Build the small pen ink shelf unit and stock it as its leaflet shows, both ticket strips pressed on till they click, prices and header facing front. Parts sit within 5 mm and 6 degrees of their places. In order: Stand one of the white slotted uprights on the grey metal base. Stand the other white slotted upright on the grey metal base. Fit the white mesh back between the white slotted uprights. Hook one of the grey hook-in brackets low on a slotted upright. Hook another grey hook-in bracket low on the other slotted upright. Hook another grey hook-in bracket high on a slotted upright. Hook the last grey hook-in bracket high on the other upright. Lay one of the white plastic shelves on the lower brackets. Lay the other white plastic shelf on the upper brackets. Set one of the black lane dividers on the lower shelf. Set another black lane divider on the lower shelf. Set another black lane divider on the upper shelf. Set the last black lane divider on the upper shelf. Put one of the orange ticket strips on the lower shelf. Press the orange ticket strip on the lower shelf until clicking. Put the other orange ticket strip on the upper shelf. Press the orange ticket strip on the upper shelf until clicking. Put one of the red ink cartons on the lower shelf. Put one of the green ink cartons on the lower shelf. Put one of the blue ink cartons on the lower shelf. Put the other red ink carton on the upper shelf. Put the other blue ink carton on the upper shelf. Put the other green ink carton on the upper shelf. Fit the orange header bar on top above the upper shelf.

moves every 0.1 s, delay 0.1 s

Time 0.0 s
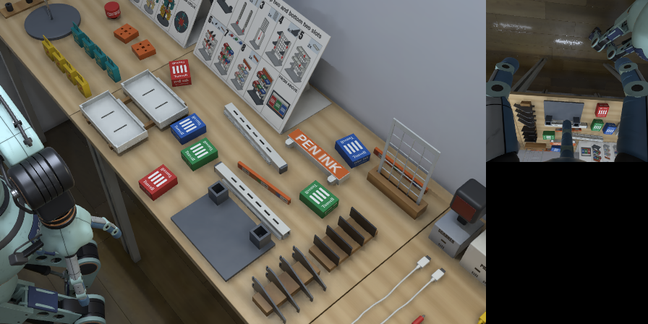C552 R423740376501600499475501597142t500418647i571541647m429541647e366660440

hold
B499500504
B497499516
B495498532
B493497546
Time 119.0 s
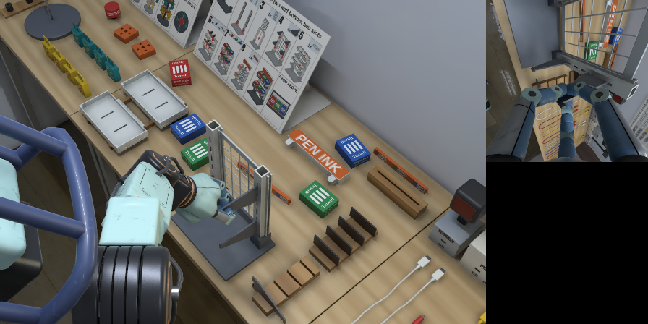C552 R488746409544583534587451507000t500494645i505502645m490505646e467648315

R500501500
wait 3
Rt500513491i482490486m520489485
Rt500499498i498499497m506497496
Rt500489501i510506501m495503500
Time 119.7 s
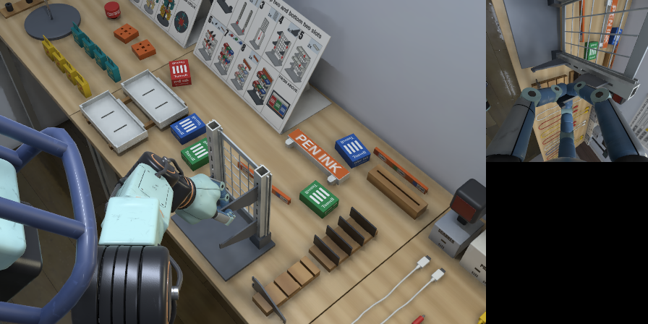C552 R488746409545583534587451507000t500493645i505502645m490505646e467648315

Rt500489502i511507502m494505501
Rt500491502i510508503m493505502
Rt500496501m496503501
Rt500499500i502502501
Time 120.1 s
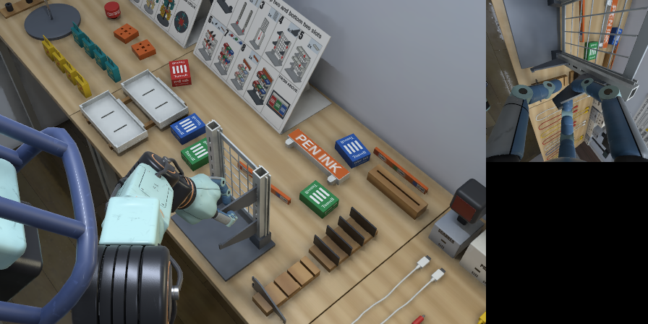C552 R488746409545583534587451507020t500482647i515509646m484509647e467648315

R499499499
R497495498m500499500
R495491496
R493487494500500499500
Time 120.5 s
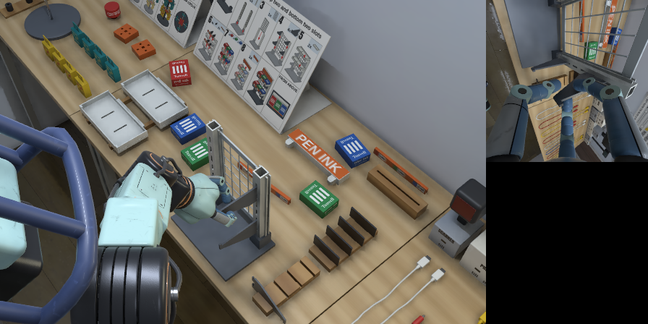C552 R487745408545583534587451507022t500481647i516510647m483509647e467647314

R491484493
R492486495
R495491497
R497495499
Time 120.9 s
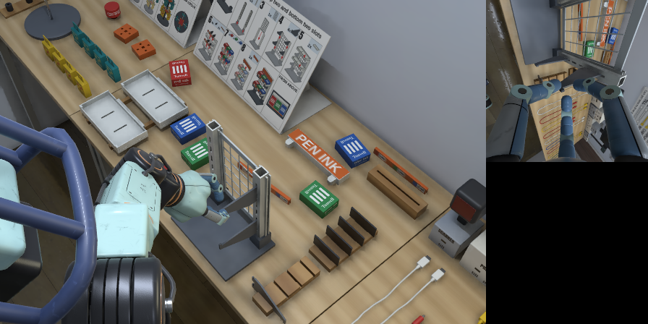C552 R484739406545582534586450507022t500481647i516510647m483509647e466645310

hold
hold
hold
R501496495502503504500
R501492490503507508500
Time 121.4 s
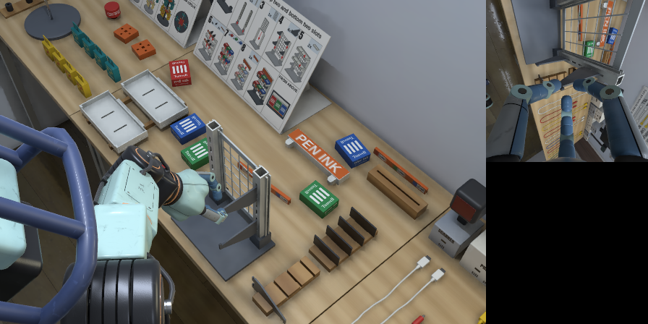C552 R483738405545582534586450507022t500481647i516510647m483509647e466645309

R502489485504511515500
R503490482505514521500
R507497483504515524500
R513506486502515525500
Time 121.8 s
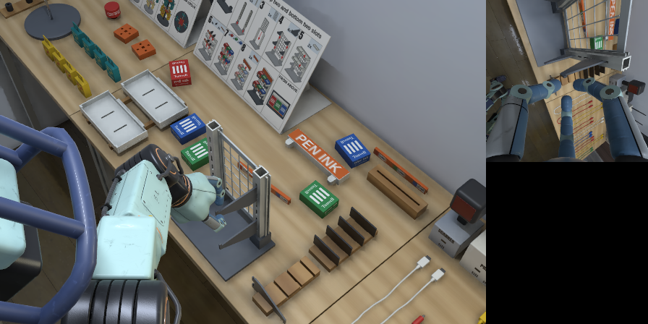C552 R484734399532589533595470490022t500481647i516510647m483509647e468642300

R521514486500516526500
R527520483499518525500
R529524478497520525500
R528528472495522526500
